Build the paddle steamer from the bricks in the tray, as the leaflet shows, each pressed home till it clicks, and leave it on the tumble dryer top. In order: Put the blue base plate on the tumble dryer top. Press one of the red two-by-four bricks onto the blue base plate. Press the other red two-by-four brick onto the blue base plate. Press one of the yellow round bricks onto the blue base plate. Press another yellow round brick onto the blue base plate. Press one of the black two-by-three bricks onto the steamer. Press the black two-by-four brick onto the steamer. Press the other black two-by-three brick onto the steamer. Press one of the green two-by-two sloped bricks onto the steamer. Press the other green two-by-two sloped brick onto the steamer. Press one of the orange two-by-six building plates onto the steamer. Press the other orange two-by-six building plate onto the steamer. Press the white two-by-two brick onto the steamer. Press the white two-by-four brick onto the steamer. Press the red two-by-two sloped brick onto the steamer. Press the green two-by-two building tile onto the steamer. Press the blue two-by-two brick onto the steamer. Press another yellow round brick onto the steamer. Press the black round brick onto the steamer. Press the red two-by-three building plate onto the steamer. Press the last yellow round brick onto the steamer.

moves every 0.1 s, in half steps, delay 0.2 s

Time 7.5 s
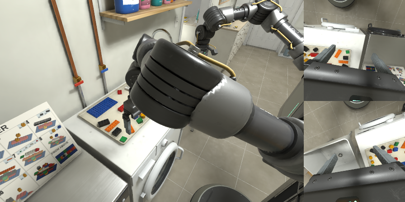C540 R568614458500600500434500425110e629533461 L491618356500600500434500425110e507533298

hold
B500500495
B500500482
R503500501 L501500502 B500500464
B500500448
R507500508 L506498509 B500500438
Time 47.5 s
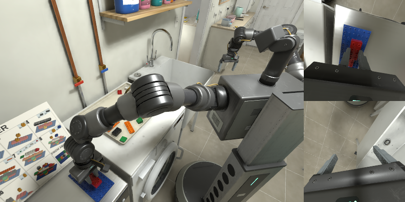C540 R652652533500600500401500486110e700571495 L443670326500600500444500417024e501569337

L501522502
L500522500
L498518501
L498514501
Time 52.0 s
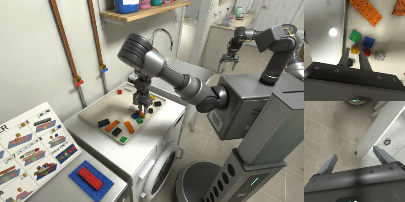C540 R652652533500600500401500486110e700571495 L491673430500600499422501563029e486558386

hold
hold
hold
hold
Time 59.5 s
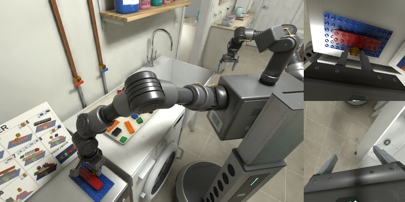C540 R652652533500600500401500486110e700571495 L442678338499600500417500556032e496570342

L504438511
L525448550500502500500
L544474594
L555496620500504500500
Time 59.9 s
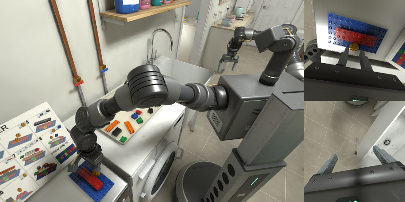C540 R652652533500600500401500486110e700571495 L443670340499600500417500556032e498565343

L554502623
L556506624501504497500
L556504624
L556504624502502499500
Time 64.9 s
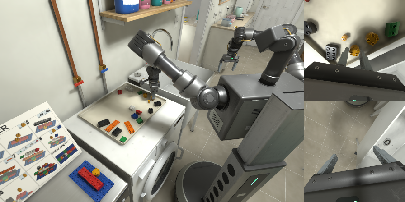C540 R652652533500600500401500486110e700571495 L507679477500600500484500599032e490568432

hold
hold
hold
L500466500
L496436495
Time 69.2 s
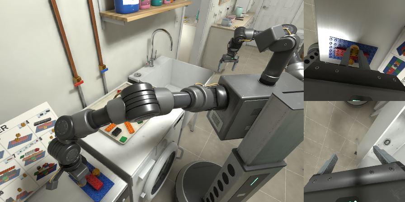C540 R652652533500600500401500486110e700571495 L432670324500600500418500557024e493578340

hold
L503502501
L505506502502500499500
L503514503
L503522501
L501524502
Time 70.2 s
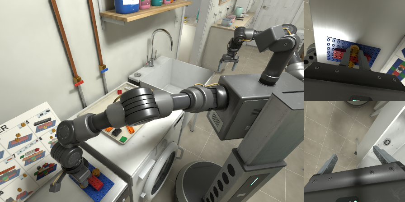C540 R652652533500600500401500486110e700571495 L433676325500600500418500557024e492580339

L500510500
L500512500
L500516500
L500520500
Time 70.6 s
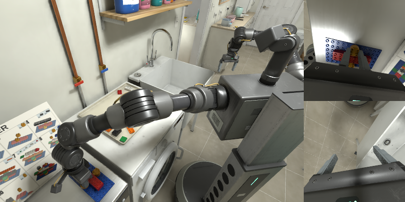C540 R652652533500600500401500486110e700571495 L433677325500600500418500557024e492582338

L500524500
hold
hold
hold
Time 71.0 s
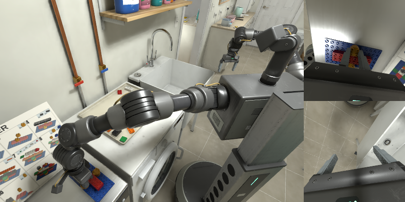C540 R652652533499600500401499486110e700571495 L433678325499600500418499557024e492583338

L500510500
L500502500499500498510
L500500500500500500508
hold
hold
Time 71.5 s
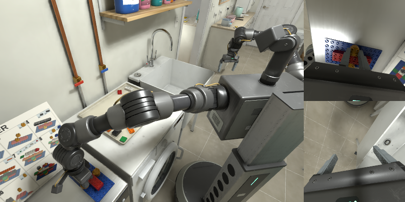C540 R652652533500600500401500486110e700571495 L433678325500600500418500557026e492582338

L502494499
L500468500
L503442507
L514448546
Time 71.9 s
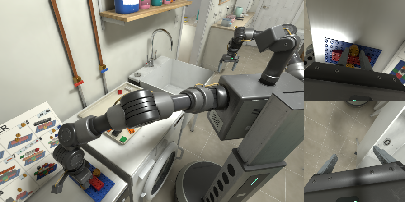C540 R652652533500600500401500486110e700571495 L433678325500600500418499557032e492582338

L527474588
L534494616
L535504620499498498500
L533506620
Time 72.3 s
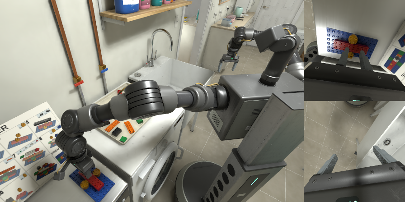C540 R652652533500600500401500486110e700571495 L436669334499600500418499557032e496573339

L533508620502498499500
L537506623e486508512
L535506620502498499500
L533506614
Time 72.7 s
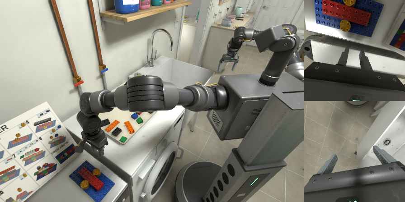C540 R652652533500600500401500486110e700571495 L442670356500600499417500556032e496570341

L532508606
L528506592
L522508575
L514514550500498500500
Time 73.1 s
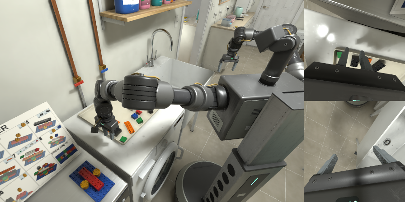C540 R652652533500600500401500486110e700571495 L450671384500600500416500555032e491572346

L509520529
L503514512
L501506504
hold
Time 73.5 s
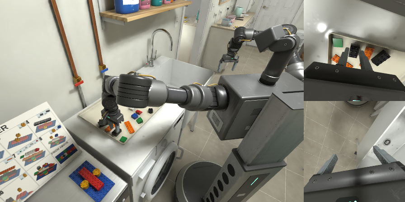C540 R652652533500600500401500486110e700571495 L454674395500600500416500554032e487575351

hold
hold
hold
L501510502
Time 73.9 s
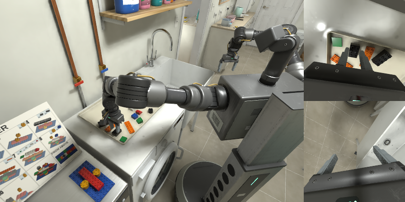C540 R652652533500600500401500486110e700571495 L454675396500600500416500554032e486576351

L503518503500498500500
L503520503
L500514500
L500506500
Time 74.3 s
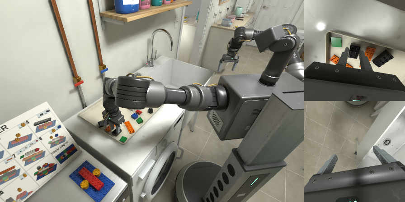C540 R652652533500600500401500486110e700571495 L454677396500600500415500553032e485577352

hold
L500500500500500500467
L500500500
hold
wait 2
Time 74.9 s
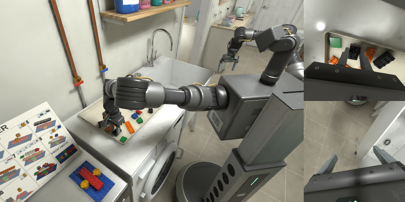C540 R652652533500600500401500486110e700571495 L454679396500600500415500553032e485578352

hold
hold
hold
hold
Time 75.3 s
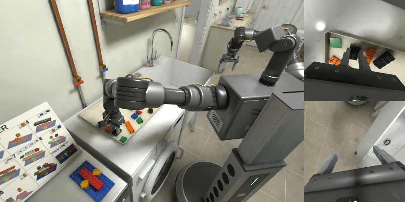C540 R652652533500600500401500486110e700571495 L454679396500600500415500553024e485578352

hold
L500468500
L500438494500504500500
L498438458500526500500
L495458418500552500500
L489480388502570499500
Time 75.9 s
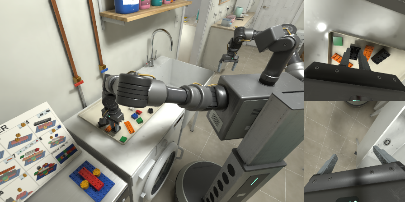C540 R652652533500600500401500486110e700571495 L454671395500600500417500556024e487574351

L489496377502578499500
L489500375500580500500
L489500377498580501500
L489498377498582501500
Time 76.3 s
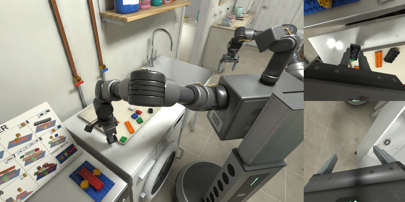C540 R652652533500600500401500486110e700571495 L452667375500600501449500586024e497567342

L491498374498582501500
L491500381501578502500
L490500390501572502500e510502487
L492500406498560501500e501506493
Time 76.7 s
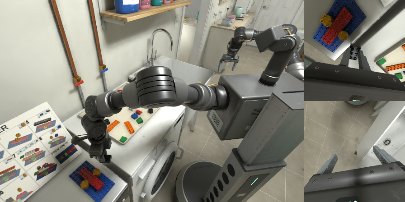C540 R652652533500600500401500486110e700571495 L450667346501600500512500599024e503564338

L494502425498550501500
L497512449498534501500
L497518471500520500500
L497514488
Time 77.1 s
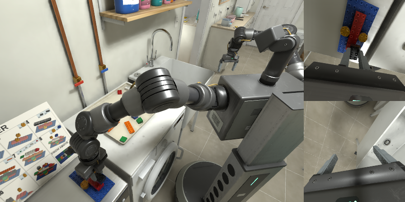C540 R652652533500600500401500486110e700571495 L448667328500600500549500587024e504564337

L499506496
hold
hold
hold
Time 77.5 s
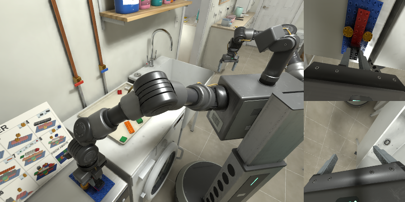C540 R652652533500600500401500486110e700571495 L447670324500600500556500583024e503566336

L500500500500502500500
hold
hold
hold
hold
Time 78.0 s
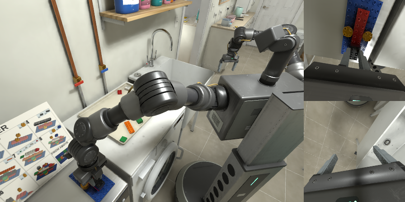C540 R652652533500600500401500486110e700571495 L447670325500600500557500582024e503566336

hold
L504502499
L506506498500498500500
L504506499
L500504500
L500506500
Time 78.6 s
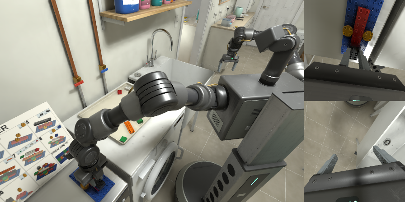C540 R652652533500600500401500486110e700571495 L448671324500600500556500583024e503567336

L500510500
L500512500
L500514500
L500520500
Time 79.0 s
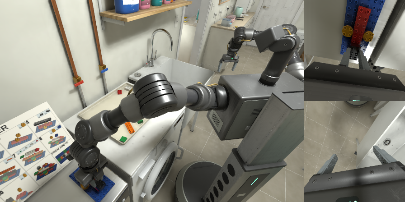C540 R652652533500600500401500486110e700571495 L448673324500600500556500583024e503568335

L500522500
hold
hold
hold
L500510500
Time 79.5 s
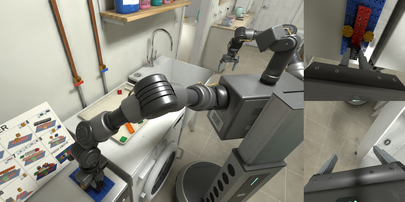C540 R652652533500600500401499486110e700571495 L448673324500600500556500583024e502569335

L500502500499500498510
L500500500499500498508
hold
hold
L502494499
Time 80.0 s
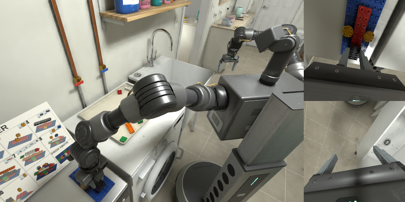C540 R652652533500600500401500486110e700571495 L448673324500600500556500583034e503568335

L500466500
L499440509500498500500
L493450552500482500500
L486480598500466500500
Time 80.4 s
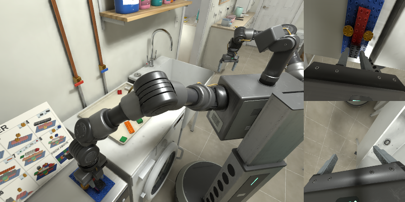C540 R652652533500600500401500486110e700571495 L448669324500600500556500583032e503566336

L479504625500456500500
L476514628500454500500
L476514628500454500500e461522526
L479512629502454499500
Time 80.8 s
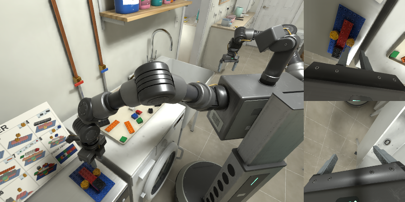C540 R652652533500600500401500486110e700571495 L446665341500600499538500593032e502562341

L479510629502454499500
L479512629500454500500
L477514630500454500500
L478514627500454500500
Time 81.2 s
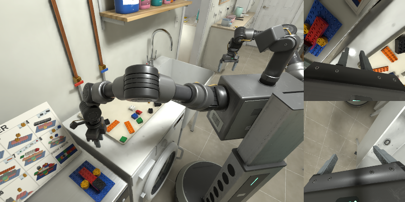C540 R652652533500600500401500486110e700571495 L440668372500600500501500600032e493567348

L480512622500454500500
L482512615500458500500
L484510599501464502500
L488512582503470501500
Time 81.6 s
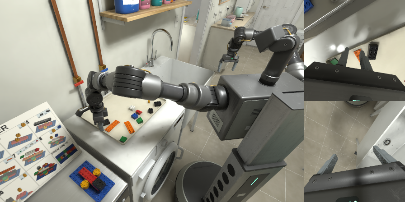C540 R652652533500600500401500486110e700571495 L436670398501600499468501595032e482574361

L490516556502480499500
L493520531500490500500
L497514514501496502500
L501506504
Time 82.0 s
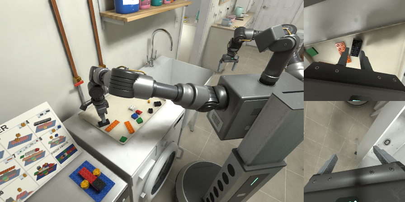C540 R652652533500600500401500486110e700571495 L434673413501600500451500587032e476582372

hold
hold
hold
hold
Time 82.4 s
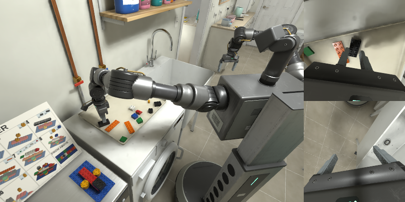C540 R652652533500600500401500486110e700571495 L434675414500600500450500586032e475584373

L499510498
L501518497
L502520499
L502514499
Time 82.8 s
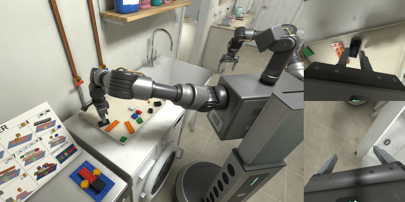C540 R652652533500600500401500486110e700571495 L433676414500600500450500586032e475584373

hold
hold
L500500500
L500500500500500500467
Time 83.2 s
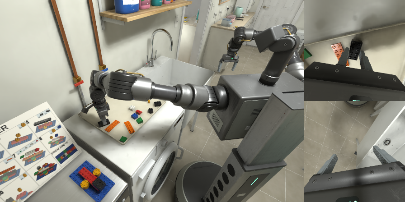C540 R652652533500600500401500486110e700571495 L434679414500600500450500586032e474585373

hold
hold
hold
hold
hold
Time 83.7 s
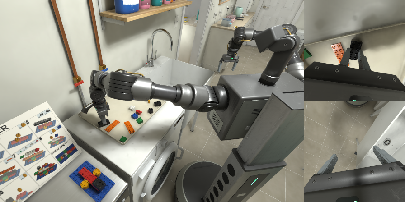C540 R652652533500600500401500486110e700571495 L434679414500600500450500586024e474585373

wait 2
L500468500
L501440493500504500500
L503436460500516500500
L507452422500530500500
L507470394500540500500
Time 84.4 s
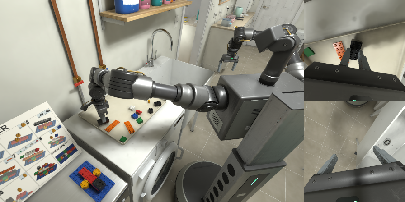C540 R652652533500600500401500486110e700571495 L433673414500600500451500587024e476582372

L506484381499546498500
L507492377499548498500
L507492379500546500500
L508492376500548500500e541478447
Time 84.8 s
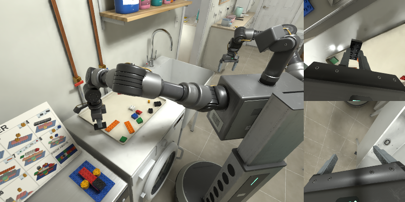C540 R652652533500600500401500486110e700571495 L435666397500600500472500596024e483572361

L507490379500548500500
L507490377498548501500
L507492379498546501500
L507494387500544500500
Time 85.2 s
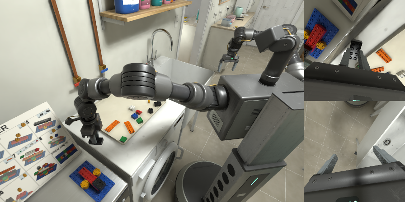C540 R652652533500600500401500486110e700571495 L436664368501600501511499599024e492567351

L505496395500542500500
L505496410498536501500
L504500425498530501500
L504508451500520500500
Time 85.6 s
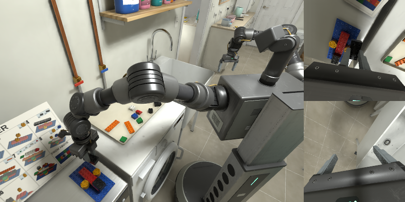C540 R652652533500600500401500486110e700571495 L437663344501600500542499591024e496565346

L503516471500512500500
L501514487
L499508496
hold
